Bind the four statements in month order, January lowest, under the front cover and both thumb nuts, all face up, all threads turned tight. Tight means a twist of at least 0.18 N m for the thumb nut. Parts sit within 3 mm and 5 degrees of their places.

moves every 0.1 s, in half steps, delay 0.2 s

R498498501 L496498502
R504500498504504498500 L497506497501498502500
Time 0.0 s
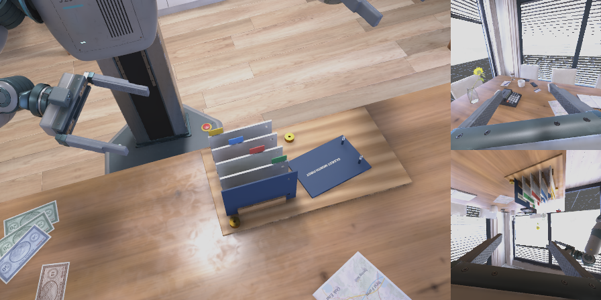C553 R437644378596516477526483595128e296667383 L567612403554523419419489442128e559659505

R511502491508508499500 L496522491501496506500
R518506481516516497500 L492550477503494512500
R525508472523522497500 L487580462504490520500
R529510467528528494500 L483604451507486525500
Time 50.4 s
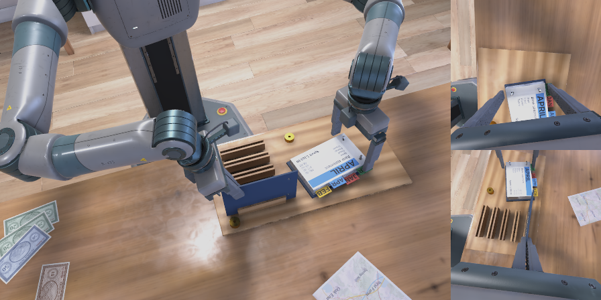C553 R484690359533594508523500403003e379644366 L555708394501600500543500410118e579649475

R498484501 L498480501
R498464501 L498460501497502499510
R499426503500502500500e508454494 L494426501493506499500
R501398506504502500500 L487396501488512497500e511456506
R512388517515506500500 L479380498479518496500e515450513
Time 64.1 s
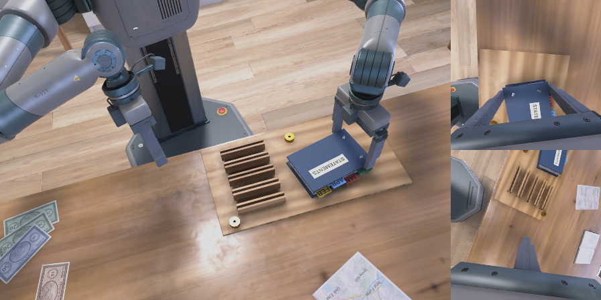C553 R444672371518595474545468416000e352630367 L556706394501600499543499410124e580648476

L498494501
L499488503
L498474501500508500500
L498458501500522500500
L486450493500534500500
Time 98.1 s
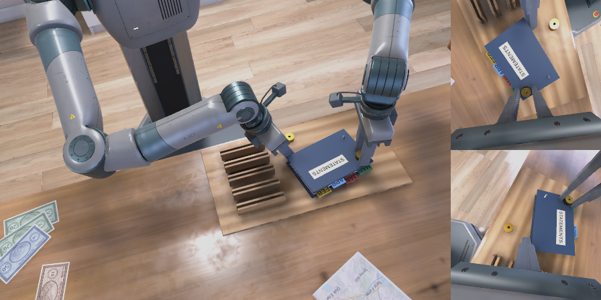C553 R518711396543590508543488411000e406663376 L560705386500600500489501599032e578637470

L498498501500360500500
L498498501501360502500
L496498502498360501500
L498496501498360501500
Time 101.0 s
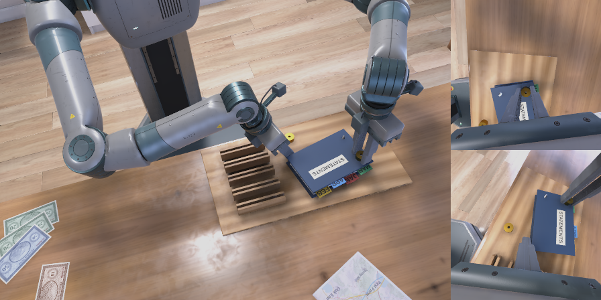C553 R518711396543590508543488411000e406663376 L560705386500600500535500406024e577645470

L498496501499640498500e500486496
L498496501499640498500
L498496501499640498500
L498496501499640498500
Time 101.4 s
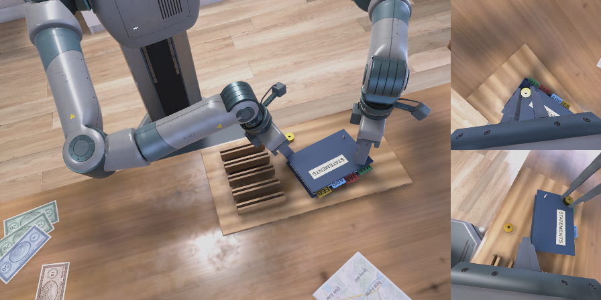C553 R518711396543590508543488411000e406663376 L560705386500600500447500415024e578642470

L498496501499640498500
L498496501499640498500
L498496501499642498500
L498496501499642498500
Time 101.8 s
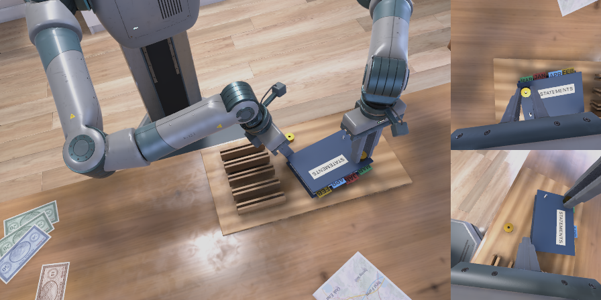C553 R518711396543590508543488411000e406663376 L560705386500600499405500470024e578641470

L498496501499640498500
L498496501499640498500
L498496501499640498500
L498496501499640498500
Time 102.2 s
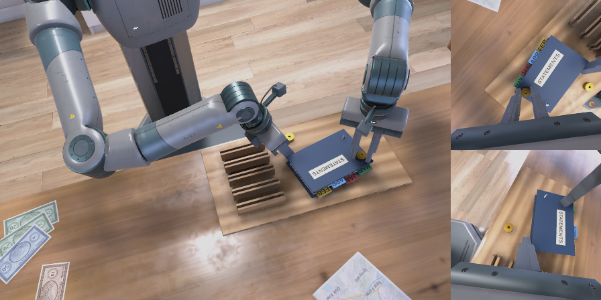C553 R518711396543590508543488411000e406663376 L559705386500600500413500549024e578640470

L498496501499640498500
L498496501499640498500e499488498
L498498501499640498500
L498498501499640498500
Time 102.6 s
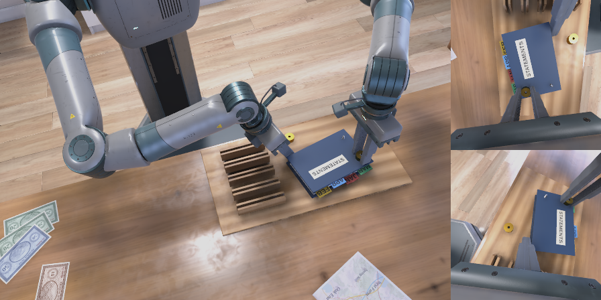C553 R518711396543590508543488411000e406663376 L559705386499600500475500597024e578639470

L498498501499640498500
L498498501499642498500
L498498501499642498500
L498498501499640498500
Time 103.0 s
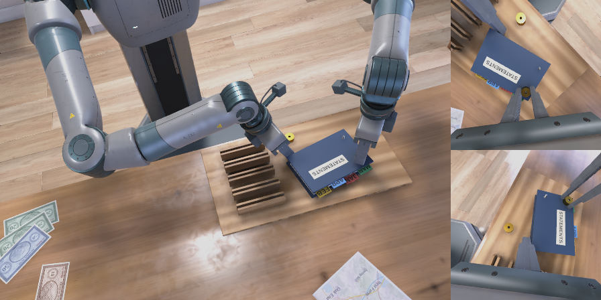C553 R518711396543590508543488411000e406663376 L559705386500600500553500585024e578637470

L498498501499632498500
L498498501499596498500
hold
hold
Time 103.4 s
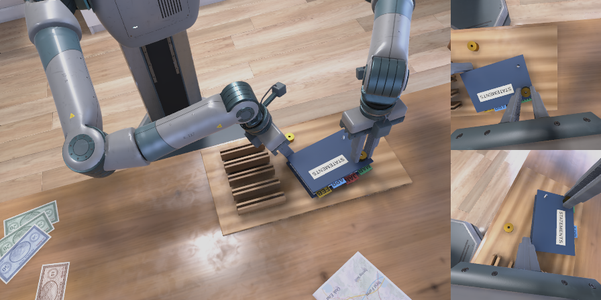C553 R518711396543590508543488411000e406663376 L560705386500600500598500521024e578636470

hold
hold
hold
L498498501500456500510
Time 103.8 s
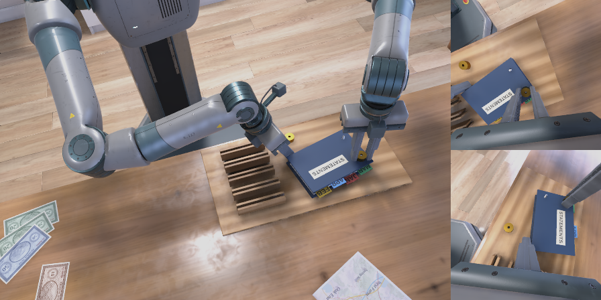C553 R518711396543590508543488411000e406663376 L560705386500600500600500498024e578636470

L498498501500414500508
L498496501500380500500
L498496501500368500500
L498496501500364500500
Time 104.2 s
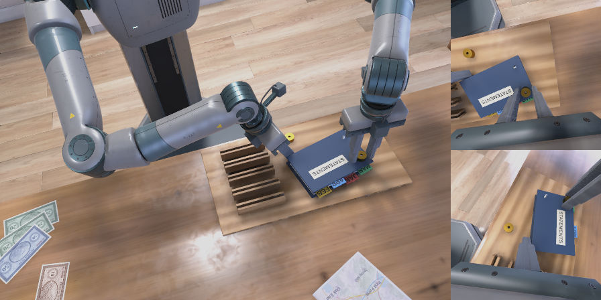C553 R518711396543590508543488411000e406663376 L560705386500600500597500526032e578637470

L498498501500364500500e498502495
L498498501500364500500
L496498502500364500500
L496496502498364501500
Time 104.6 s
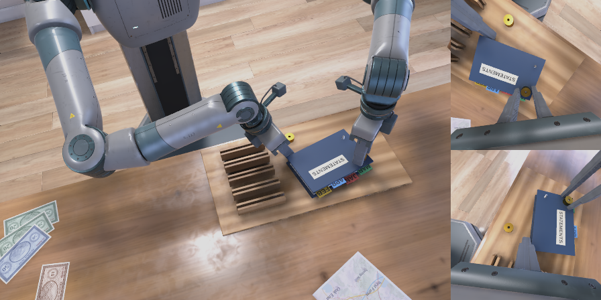C553 R518711396543590508543488411000e406663376 L560705386500600500550500586032e578637470

L496496502498364501500
L498498501500364500500
L498498501500364500500
L498498501500364500500
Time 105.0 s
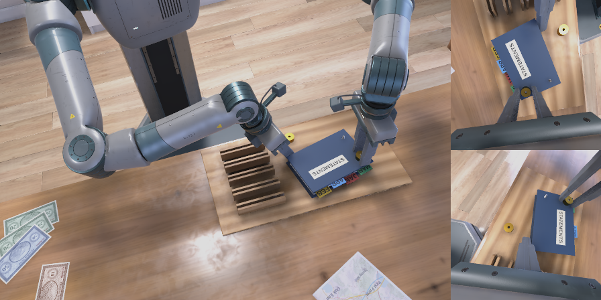C553 R518711396543590508543488411000e406663376 L560705386500600499474501597032e578638470

L498498501500366500500
L498496501500366500500
L498496501498364501500
L498498501498364501500
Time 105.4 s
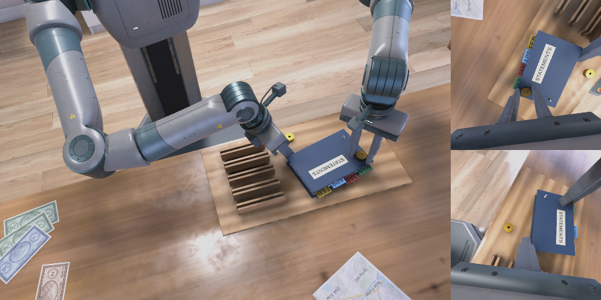C553 R518711396543590508543488411000e406663376 L560705386500600500414500551032e578640470

L497498503500364500500e498502495
L496498502500364500500
L498496501500364500500
L498498501500364500500
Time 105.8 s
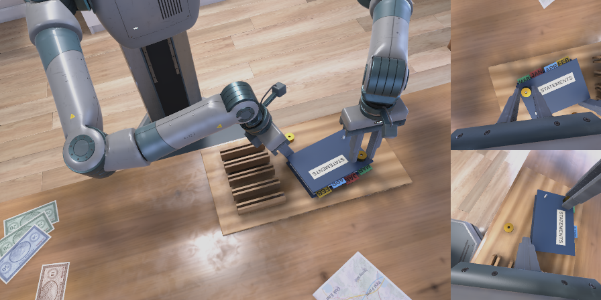C553 R518711396543590508543488411000e406663376 L560705386500600500403500475032e578641470

L498498501500364500500
L496498502500364500500
L496498502500372500500
L498496501498408501500
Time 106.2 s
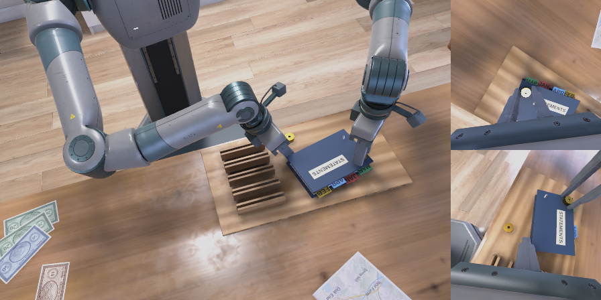C553 R518711396543590508543488411000e406663376 L560705386500600500450500414032e578642470

L498498501500450500500
L499498503500482500500
hold
hold
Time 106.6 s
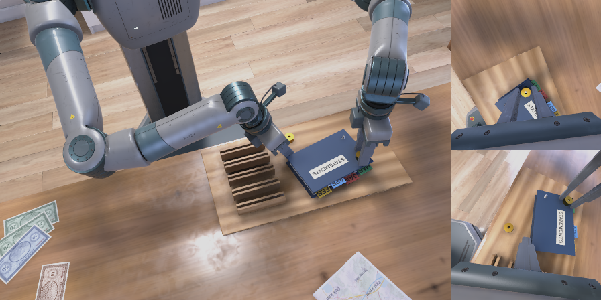C553 R518711396543590508543488411000e406663376 L560705386500600499497499400032e578643470

hold
L498498501500500500487
hold
hold
hold
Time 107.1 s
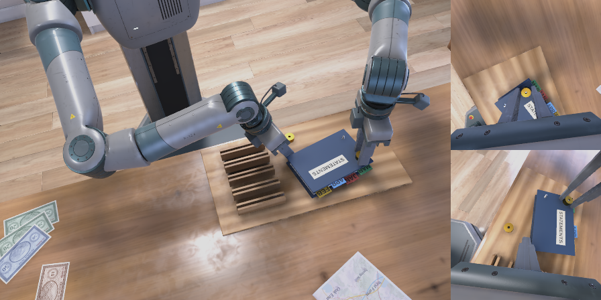C553 R518711396543590508543488411000e406663376 L560705386500600500498500400024e578643470

L498496501500524500500
L498496501499566498493
L498496501499606498504
L498496501499628498500
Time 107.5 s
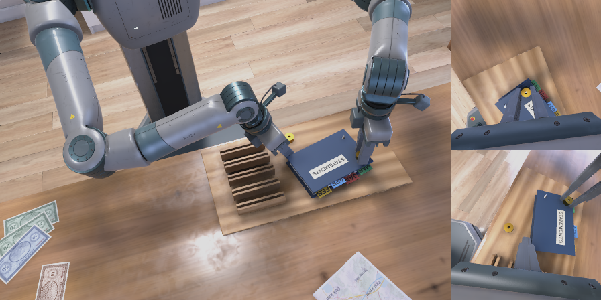C553 R518711396543590508543488411000e406663376 L560705386500600500491500400024e578643470

L498496501499634498500
L498496501499636498500
L498496501499636498500
L498496501499638498500
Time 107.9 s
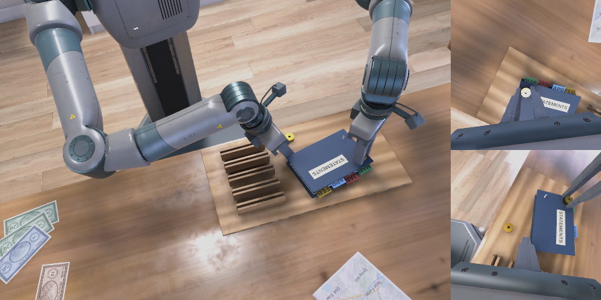C553 R518711396543590508543488411000e406663376 L560705386500600499422499438024e578642470

L498496501499638498500
L498496501501638497500
L498496501501636497500
L498496501499636498500
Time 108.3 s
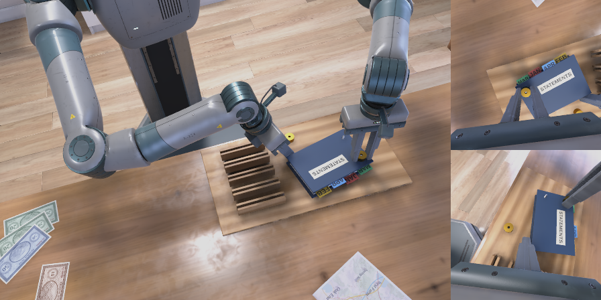C553 R518711396543590508543488411000e406663376 L560705386500600499400500502024e578641470

L498496501499628498500e499490498
L498496501499612498500
L498496501499596498500
L498496501499588498500
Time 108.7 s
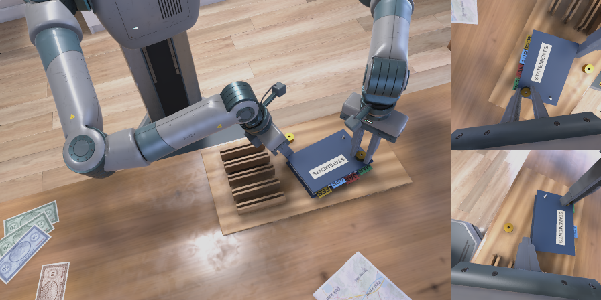C553 R518711396543590508543488411000e406663376 L559705386500600500429500571024e578640470

L498496501499584498500
L498496501499584498500
L499496503499584498500
L497496503500586500500
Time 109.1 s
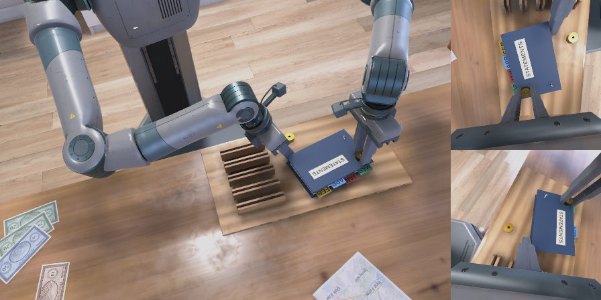C553 R518711396543590508543488411000e406663376 L560705386500600500473500596024e578639470

L497496503500586500500
L496496502500584500500
L496498502500570500500
hold
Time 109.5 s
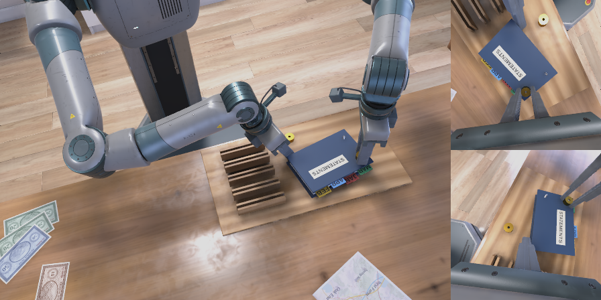C553 R518711396543590508543488411000e406663376 L560705386500600499521501598024e578638470

hold
hold
L498498501499504498500
hold
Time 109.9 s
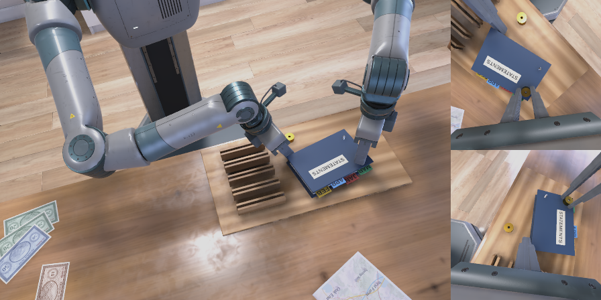C553 R518711396543590508543488411000e406663376 L560705386500600499543501590024e578638470

hold
L498498501500502500518
hold
hold
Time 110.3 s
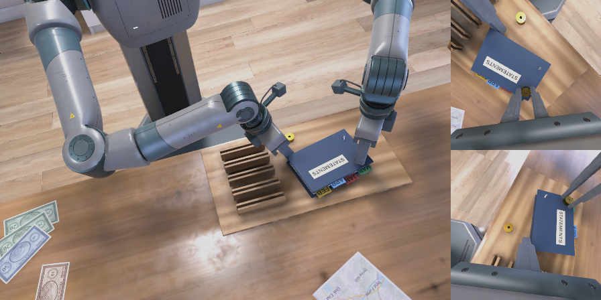C553 R518711396543590508543488411000e406663376 L560705386500600499544501590025e578638470

hold
R496496502 L496494502
R495482504 L496486502
R494460507 L495474504500498500500
R492426512 L482458513500486500500
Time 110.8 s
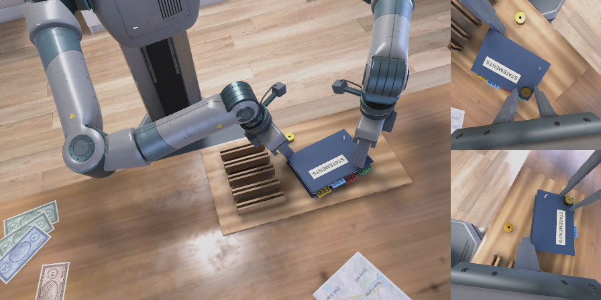C553 R518711396543590508543488411000e406663376 L559705386500600499545501589042e578638470

R484400514498500501500 L464450523500474500500
R456398500491502504500 L439458536502466499500
R423408480483502510500 L420474547502462499500
R394432459474502516500 L408488554502460499500e502498505
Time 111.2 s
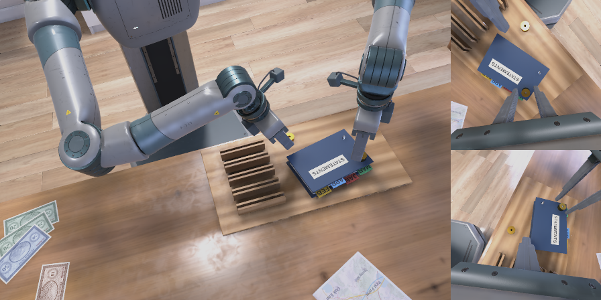C553 R516699398543590507543487411000e407658374 L556699388500600499537501593042e579635471

R381446448471504517500 L404494556500460500500e502502504
R376456443469504518500 L403498556501460502500e500502500
R379462444469504518500 L403500558501460502500
R398468453474502516500 L404500556501460502500
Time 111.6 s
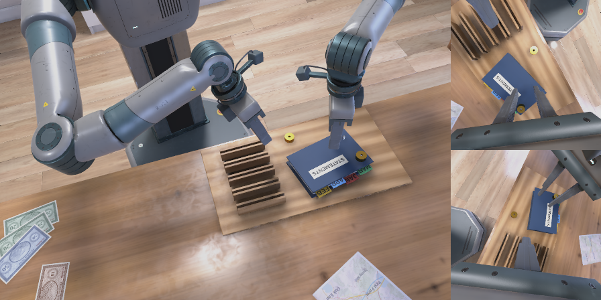C553 R500687391536593494543478412000e399646369 L542696397501600499515501599042e580634473

R424476466482502513500 L408502554501460502500
R454486481489502509500 L416512548501460502500
L429522542503460501500
R492498497 L452528530503460501500
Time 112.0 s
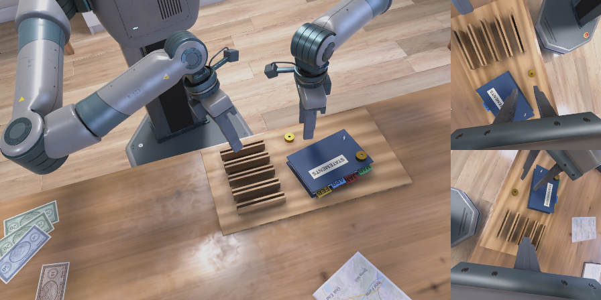C553 R484682384528594480543469415000e389638366 L526697406501600499491501600042e580635472

L474526516501462502500
L488518508500474500500
L495512502
L496504502500496500500
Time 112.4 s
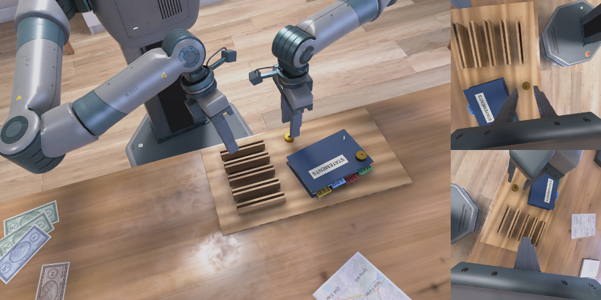C553 R482682383526594478544468416000e389637366 L519702411500600500468500595042e578639470

hold
hold
L498508501
L498518501
L498534501
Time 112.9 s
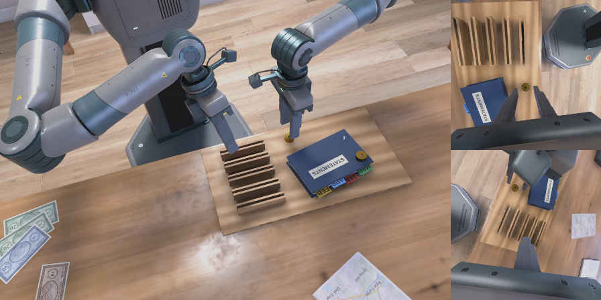C553 R482682383526594478544468416000e389637366 L518703411500600500466500594042e578640470

L498544501
L496544502
L497532499498500501500
L496518500
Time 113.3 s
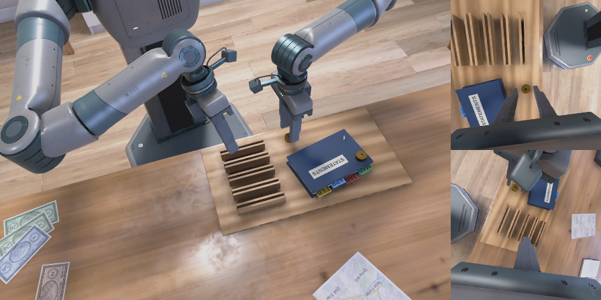C553 R482682383526594478544468416000e389637366 L518707411500600500466500594042e578643471

L498510501
hold
hold
hold
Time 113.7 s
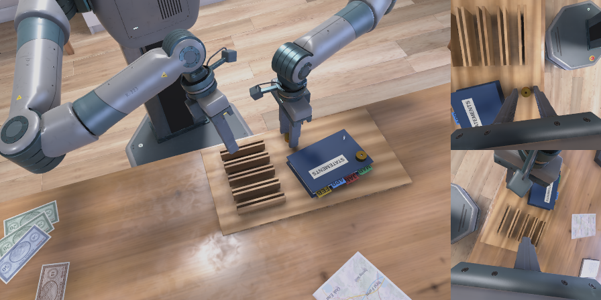C553 R482682383526594478544468416000e389637366 L518712410500600500466500594042e578645471

hold
L498498501500500500477
hold
hold
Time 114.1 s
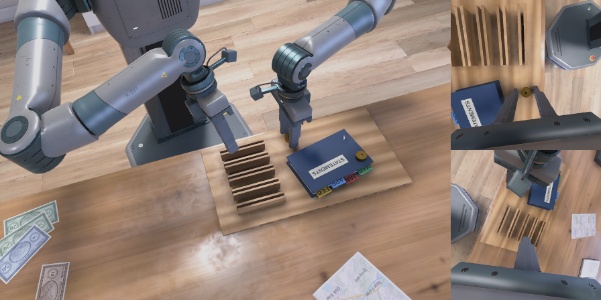C553 R482682383526594478544468416000e389637366 L518713410500600500466500594041e578645471

hold
L498490501
L498474501500500500493
L501446502500492500504
L508416499500478500500e505454496
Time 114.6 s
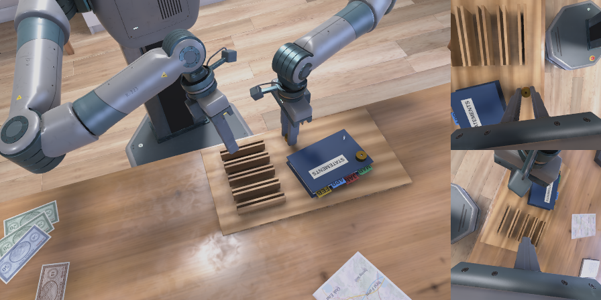C553 R482682383526594478544468416000e389637366 L518712410499600500466500594024e578645471

L531410497500464500500e510448507
L568426491500456500500
L600456488500454500500
L621480486500454500500
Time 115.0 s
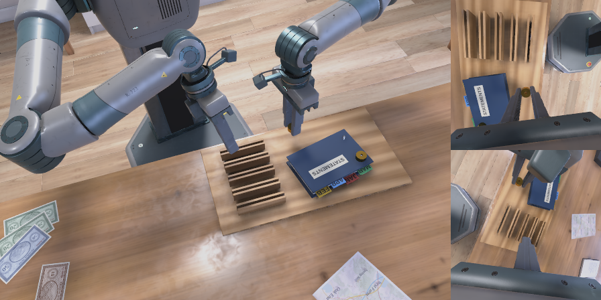C553 R482682383526594478544468416000e389637366 L521700410500600500454500589024e579639472

L624492484499454498500
L622498483499454498500
L604504487501454497500
L573510492501454497500
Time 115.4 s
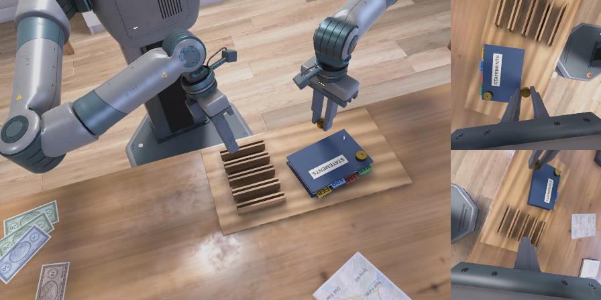C553 R483682383526594478544468416000e389637366 L541696407499600500432500573024e583636480

L542512497499462498500
L521510497499476498500
hold
hold
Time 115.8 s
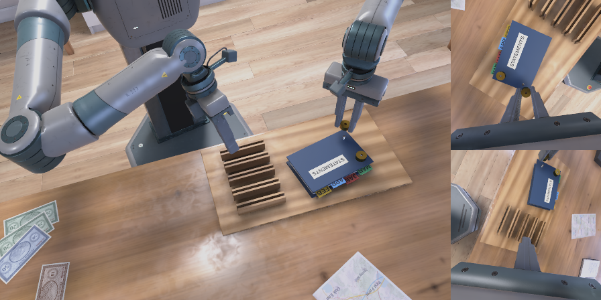C553 R483682383526594478544468416000e389637366 L553698406500600500416500554024e585636484

hold
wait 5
L493500494
L490504487
L487510482
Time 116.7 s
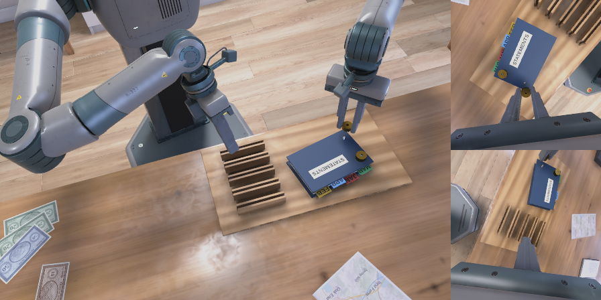C553 R483682383526594478544468416000e389637366 L554699405500600500415500552024e585637484

L488512483
L491512489
L494510496499492498500
L497506499499454498500
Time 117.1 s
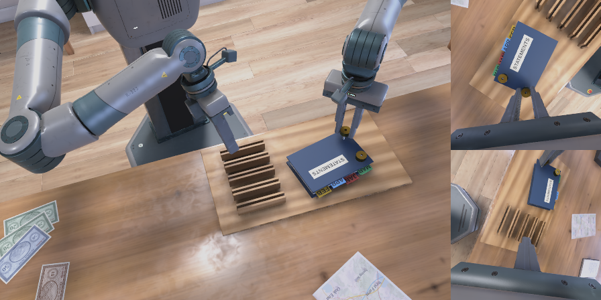C553 R482682383526594478544468416000e389637366 L552701402500600500415500552024e584638481

L498502501500412500500e498502496
L500500500500378500500
L498500501500366500500
L498502501500360500500
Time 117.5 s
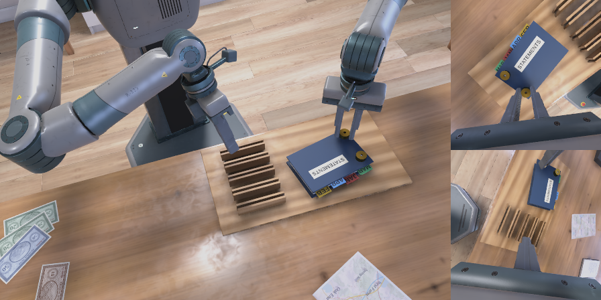C553 R483682383526594478544468416000e389637366 L552702402500600500403500524024e583639481

L499502503500360500500
L499502503500360500500
L499500503499360498500
L499502503499358498500e498504495
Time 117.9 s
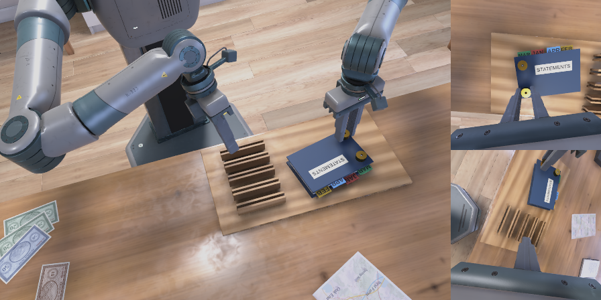C553 R483682383526594478544468416000e389637366 L552703402500600500415500447024e583640481

L499502503500358500500
L499502503500358500500
L499500503500374500500
L497502503500450500500
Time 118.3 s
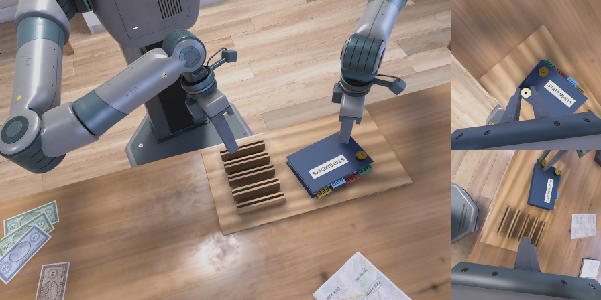C553 R482682383526594478544468416000e389637366 L552703402500600500480500402024e583641482

L499502503502536499500
L498500501500602500500
L497498499500628500500
L497498499500636500500
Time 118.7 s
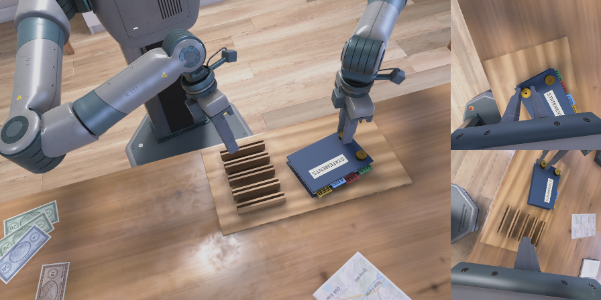C553 R482682383526594478544468416000e389637366 L552704402500600500502500400024e583642482

L497498499500638500500e499488494
L497498499500640500500
L498498501499640498500
L498498501499640498500
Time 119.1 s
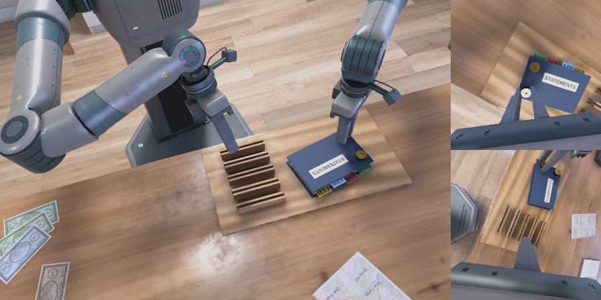C553 R483682383526594478544468416000e389637366 L552704402500600500431500428024e583641482

L498498501500640500500
L496498502500638500500
L496498502500638500500
L496498502499640498500
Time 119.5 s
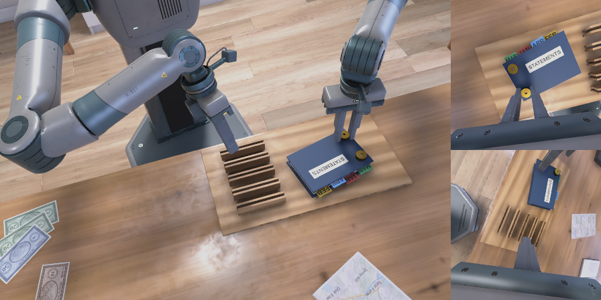C553 R482682383526594478544468416000e389637366 L552704402500600500400500510024e583640481

L498498501499640498500e499488494
L499498503500640500500
L499498503500638500500
L499498503499638498500
